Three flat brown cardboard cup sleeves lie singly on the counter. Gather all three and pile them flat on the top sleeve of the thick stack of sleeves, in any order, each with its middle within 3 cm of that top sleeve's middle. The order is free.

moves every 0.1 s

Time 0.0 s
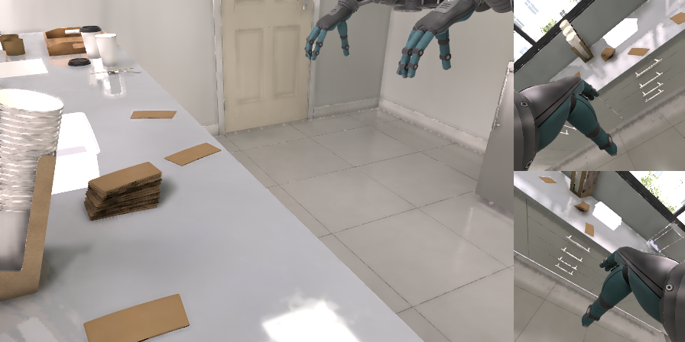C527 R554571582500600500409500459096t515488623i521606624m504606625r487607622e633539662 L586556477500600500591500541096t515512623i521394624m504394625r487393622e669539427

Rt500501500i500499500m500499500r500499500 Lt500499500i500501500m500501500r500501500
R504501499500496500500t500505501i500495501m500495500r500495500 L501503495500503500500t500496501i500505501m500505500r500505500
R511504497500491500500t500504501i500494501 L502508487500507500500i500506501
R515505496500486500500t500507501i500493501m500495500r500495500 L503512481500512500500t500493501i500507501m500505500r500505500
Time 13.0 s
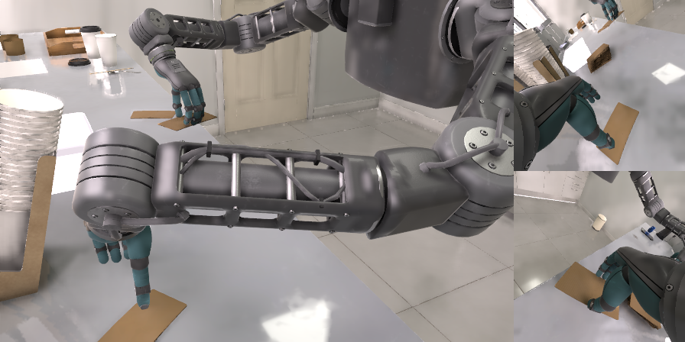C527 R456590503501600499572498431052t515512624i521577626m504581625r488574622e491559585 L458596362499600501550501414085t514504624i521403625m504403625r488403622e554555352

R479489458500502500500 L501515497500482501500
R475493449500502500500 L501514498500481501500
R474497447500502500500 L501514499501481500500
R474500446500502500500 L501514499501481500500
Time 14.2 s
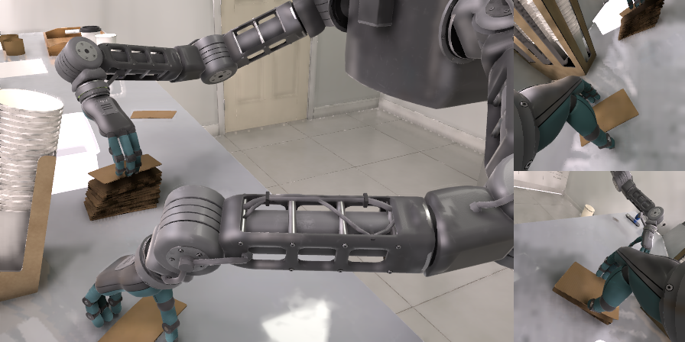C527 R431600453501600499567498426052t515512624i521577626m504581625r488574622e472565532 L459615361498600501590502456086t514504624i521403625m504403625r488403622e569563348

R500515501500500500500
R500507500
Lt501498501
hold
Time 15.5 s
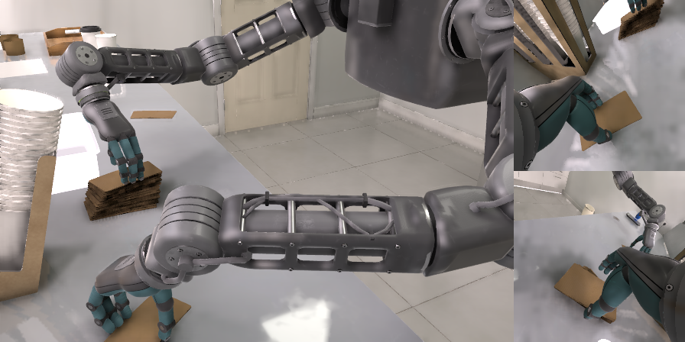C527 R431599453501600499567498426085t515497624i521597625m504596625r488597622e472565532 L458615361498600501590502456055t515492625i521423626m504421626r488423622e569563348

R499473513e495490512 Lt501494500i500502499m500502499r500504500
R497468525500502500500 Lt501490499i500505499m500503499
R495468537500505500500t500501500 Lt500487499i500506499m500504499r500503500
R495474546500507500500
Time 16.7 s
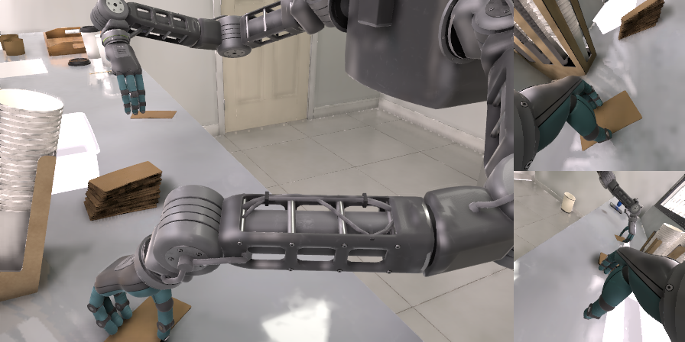C527 R425583509500600498542498409085t515497625i521597625m504597625r488598622e482558575 L458615360498600501590502457052t515490624i521424625m504421625r488427622e569563348

R494500556500510500500
R494500556500509500500
R494501557501509500500
R493500557501509500500
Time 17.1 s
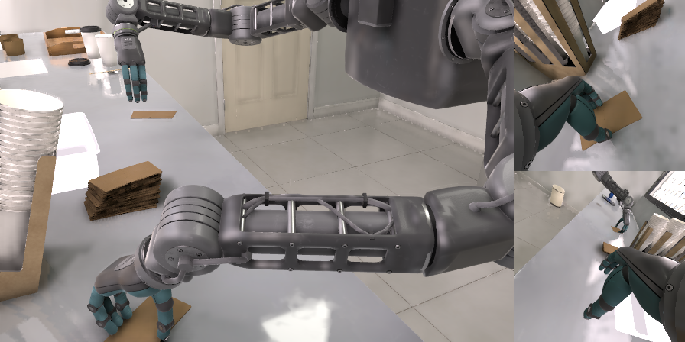C527 R423584531500600498530498404085t515497625i521597625m504597625r488598622e491553588 L458615360498600501590502457052t515490624i521424625m504421625r488427622e569563348

R494500556500510500500
R494500556500510500500
R494500557501509500500e515478518
R494501557501509500500e511479514
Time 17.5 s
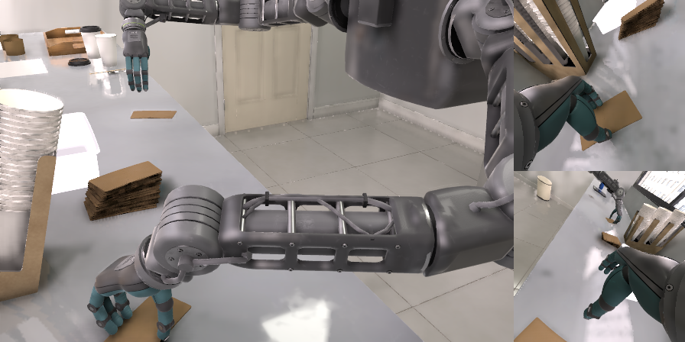C527 R420584554500600498517498401085t515497625i521597625m504597625r488598622e498545597 L458615360498600501590502457052t515490624i521424625m504421625r488427622e569563348

R494505556500509500500e510483511
R494512552500509500500e507489507
R495520547501508500500e505495504
R497524537501506500500e501502501
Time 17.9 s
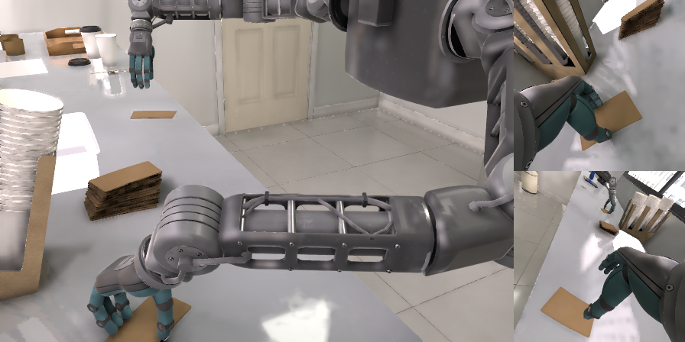C527 R418589574500600498505498400085t515497625i521597625m504597625r488598622e501540600 L458615361498600501590502457052t515490624i521424625m504421625r488427622e569562348

R498523525e501505499
R499517513500502500500e499505499
hold
R500502501
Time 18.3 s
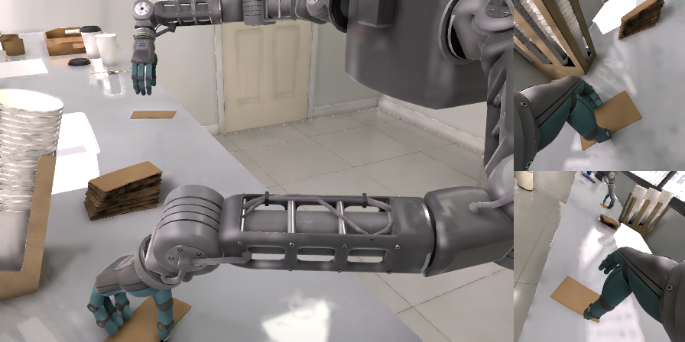C527 R417595579500600498502498400085t515497625i521597625m504597625r488598622e501541600 L458615361498600501590502457052t515490624i521424625m504421625r488427622e569563348

hold
hold
R500510500 L501501501
R499521500 L501498501
R499534500 L501491501
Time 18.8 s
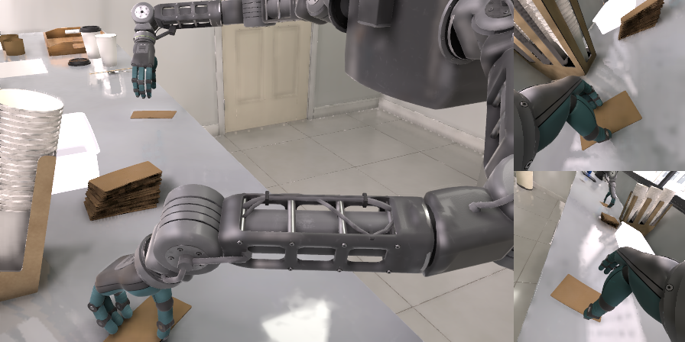C527 R417599579500600498502498400085t515497625i521597625m504597625r488598622e501543599 L459615361498600501590502456052t514490624i521424625m504421625r488427622e569563348

R499538500 L500483500
R499536499 L499471499
R499529499 L500462500
R500520500 L500458500
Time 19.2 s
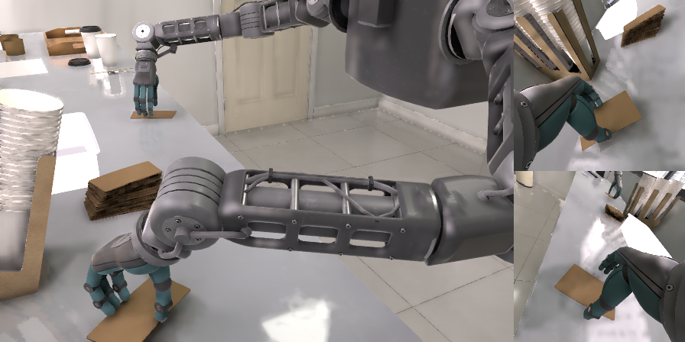C527 R417613579500600498502498400085t515497625i521597625m504597625r488598622e499551596 L459604361498600501590502456052t514489624i521424625m504421625r488427622e569559347

R500514500501500500500 L500462500
R500507501 L500477500
L500491500
hold
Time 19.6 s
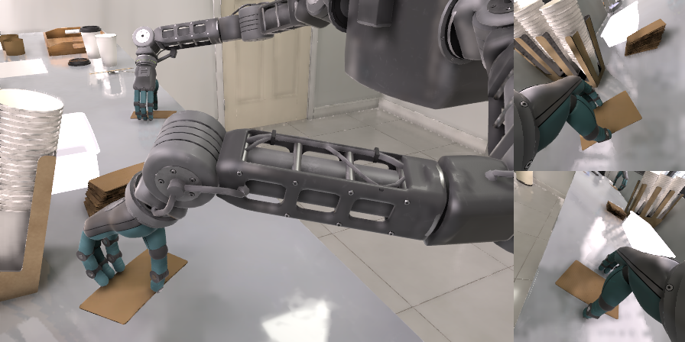C527 R416615579500600498502498400085t517497625i521597625m505597625r488598622e499552595 L458594361498600501590503456052t514489624i521424625m504421625r488427622e569556345

Rm499500500
Rt498499499
R502504500t498511499i500487500m499487500r500488500 L500495503
R502502500t498511500 L499487509
R501501500t499514500i500488500r500489500 L497480520500502500500
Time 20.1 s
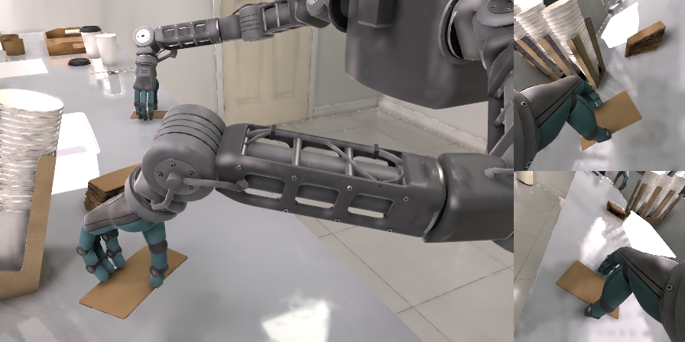C527 R416615579500600498502498400071t515502624i521588625m504590625r488589622e499552595 L458592362498600501590503456052t514489624i521424625m504421625r488427622e568556345

Rt500514500i500488500m500488500r500488500 L496478533500504500500e490494502
R500503499t500513500i500495500m500489500r500490500 L497481546500506500500e487494503
Rt500502500i500499500m500500501r500495500 L499487553500506500500
Rt500505500i500497500m500499500r500497500 L500494557500506499500
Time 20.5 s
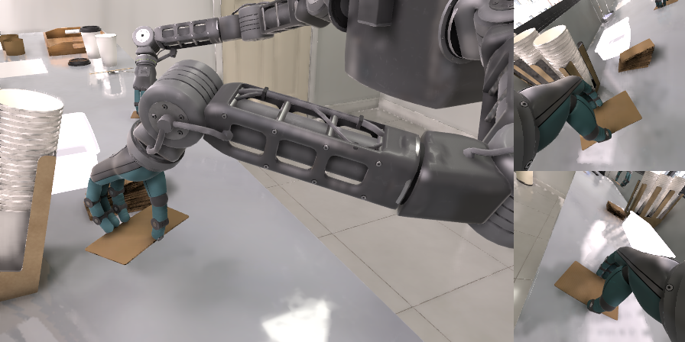C527 R416614579500600498502498400054t515511624i521580625m504581625r488577622e499552595 L457584379498600501587503450052t514489624i521424625m504421625r488427622e564554347

Rt501510500i500494500m500498500 L500498557500506500500
Rt501511500i500493500m500497500 L498499557500507500500
R502504499t501512499i500493499m500496500 L494500556500507500500
Rr500498500 L488500556500507500500
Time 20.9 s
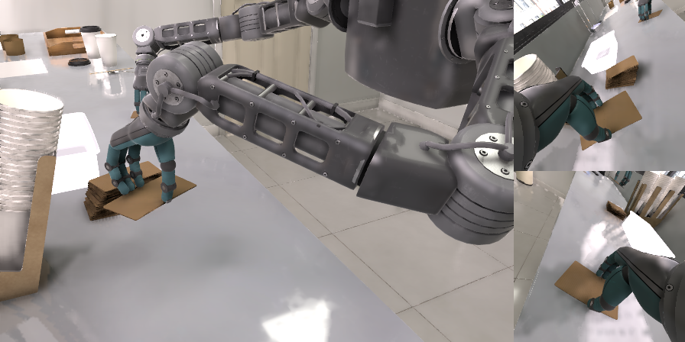C527 R416614579500600498502498400052t515513625i521578625m504581625r488576622e499552595 L456584402498600501582502443052t514489624i521424625m504421625r488427622e555556352

L484500555501506500500
L479500552500506500500
L475500550500506500500e462496530
L471500549500506500500
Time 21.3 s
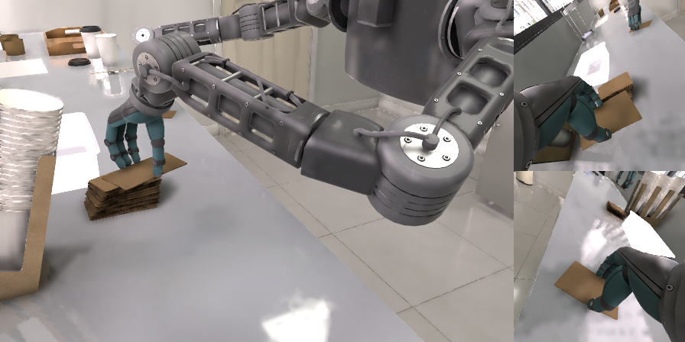C527 R416614579499600498502498400052t515513624i521578625m504581625r488574622e499552595 L448584424499600501577502436052t514489624i521424625m504421625r488427622e541557363

L469501547500506500500
L468505547500506501500
L469509546500507501500
L474518542500506501500
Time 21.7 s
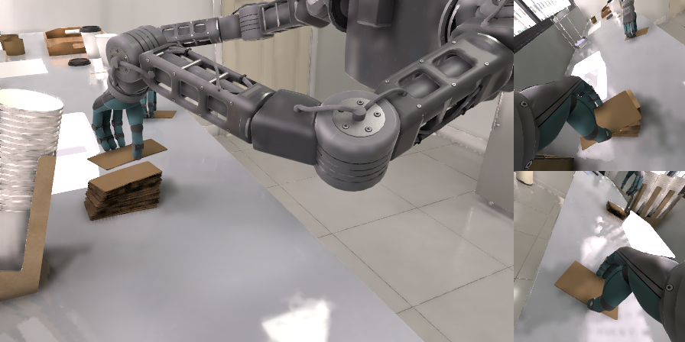C527 R416614579499600498502498400052t515513624i521578625m504581625r488574622e499552595 L435586443499600502570502429052t514489624i521424625m504421625r488427622e527555380

L482531534500504500500
L491539522500502500500
L497536511
L499527503
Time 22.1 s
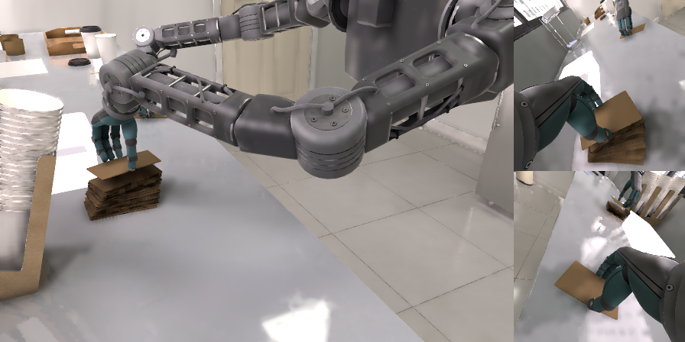C527 R416614579499600498502498400052t515513624i521578625m504581625r488574622e499552595 L430599454499600502567502426052t514489624i521424625m504421625r488427622e523558391

L500518500
L501510499
hold
hold
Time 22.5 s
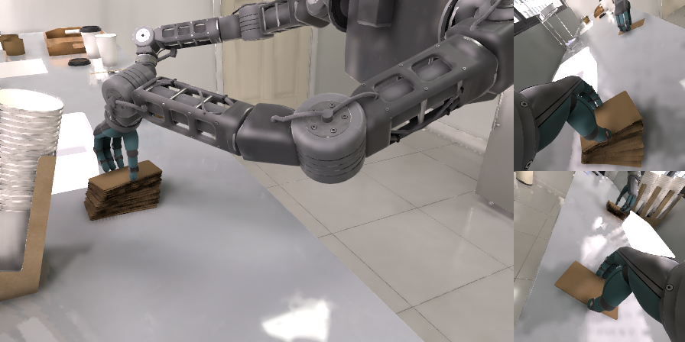C527 R416614579499600498502498400052t515513624i521578625m504581625r488574622e499552595 L429603454499600502567502426052t514489624i521424625m504421625r488427622e524560392

R502501499 L501501499t501490499e500497498
R502498499 L501500499t501495500i500499501m500499500r500494501
R502492499 L501499499t501506501i500488501m500489500r500484501
R500483500 L501497500t500514500i500483500m500485500r500482501
